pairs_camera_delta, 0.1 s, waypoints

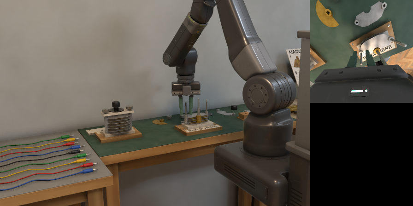R 125 35 1535, 3 97 25, 100 -3 1, 26. Base. Camera 494, -3 -97 -25

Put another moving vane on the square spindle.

position x=+1 y=-57 z=-14 rotation rx=-0.1 ry=-0.7 rz=-0.3 | base forward=+1 left=+0 turn_left=+0.0
